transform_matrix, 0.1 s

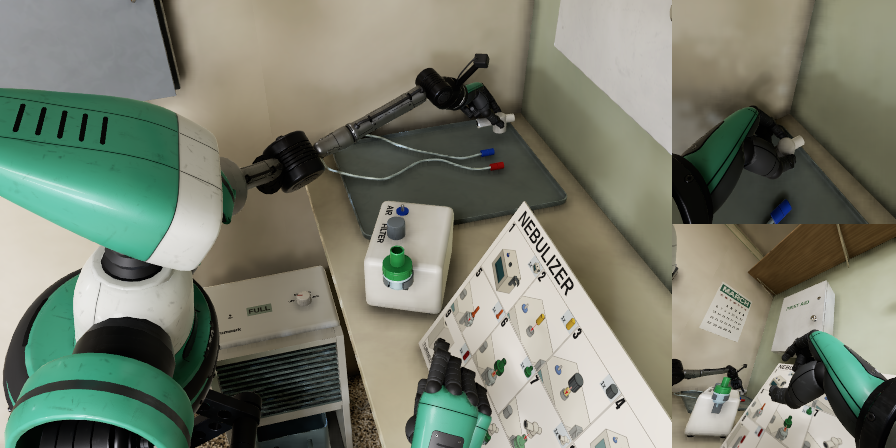R 444 -127 223, 7 96 -26, 31 23 92, 29, tips 15 17 124, 15 77 125, 6 44 74, -10 40 66, -21 39 60. L 678 690 55, 67 -9 -73, -13 -99 0, 11, tips 15 -29 124, 15 -66 125, 6 -44 64, -10 -41 57, -21 -41 52. Base. Camera 378 -636 867, -5 77 -64, 100 1 -7
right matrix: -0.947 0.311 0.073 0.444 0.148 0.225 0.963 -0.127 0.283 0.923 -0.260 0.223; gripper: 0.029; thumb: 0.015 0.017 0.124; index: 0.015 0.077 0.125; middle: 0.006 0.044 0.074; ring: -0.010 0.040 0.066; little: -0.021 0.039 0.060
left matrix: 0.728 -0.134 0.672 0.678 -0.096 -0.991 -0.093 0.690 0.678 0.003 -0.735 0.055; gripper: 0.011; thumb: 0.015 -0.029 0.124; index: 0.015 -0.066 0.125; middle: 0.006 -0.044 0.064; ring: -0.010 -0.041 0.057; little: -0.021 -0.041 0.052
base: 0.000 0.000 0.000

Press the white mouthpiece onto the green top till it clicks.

right matrix: -0.948 0.311 0.073 0.444 0.148 0.225 0.963 -0.128 0.283 0.923 -0.259 0.223; thumb: 0.015 0.016 0.124; index: 0.015 0.076 0.125; middle: 0.006 0.044 0.075; ring: -0.010 0.041 0.066
left matrix: 0.717 -0.177 0.674 0.684 -0.123 -0.984 -0.128 0.669 0.686 0.009 -0.727 0.085; gripper: 0.000; thumb: 0.017 -0.049 0.117; index: 0.018 -0.047 0.119; middle: 0.006 -0.044 0.063; little: -0.021 -0.041 0.051
